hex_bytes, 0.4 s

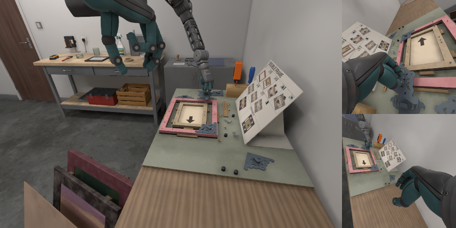R -71 93 339, 0 100 0, 88 0 47, 34, tips 15 22 124, 24 71 125, 6 71 125, -10 40 66. L 189 463 1013, 0 100 0, -30 0 95, 7, tips 15 -35 124, 24 -56 126, 6 -57 125, -10 -43 56. Base. Camera 1392, -2 52 86, 100 5 0

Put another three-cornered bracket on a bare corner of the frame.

800800800800800800A5280080080080080080080080080080080080077D63F8907FB7F6540FFF800800800800800800800800800800800800800800800
